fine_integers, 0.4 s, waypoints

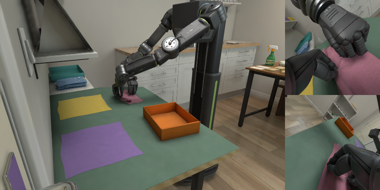R 477 -9 12, 6 2 -100, 0 100 2, 0, tips 13 31 103, 17 36 103, 4 40 105, -11 38 102, -24 40 92. L 567 -9 13, 0 -2 -100, 0 100 -2, 0, tips 13 -29 103, 18 -38 104, 4 -41 104, -11 -38 102, -23 -40 92. Base. Camera 876 1014 435, -38 -85 -37, -91 41 -1
47668,-889,1221,-45,30846,259,0,1269,3066,10280,1729,3635,10330,431,4006,10466,-1099,3844,10216,-2353,4021,9180,56732,-936,1273,37,31407,-294,0,1264,-2855,10340,1767,-3837,10421,377,-4123,10360,-1053,-3846,10169,-2262,-4018,9209,0,0,0

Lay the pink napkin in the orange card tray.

47672,-1176,984,-51,30867,266,0,1646,5912,8863,1525,2122,9475,457,2971,10005,-1098,3836,10216,-2349,4090,9178,56656,-1192,1032,30,31432,-291,0,1651,-5857,8937,1464,-2215,9533,401,-3322,10050,-1051,-3927,10167,-2312,-4051,9206,1,12,2
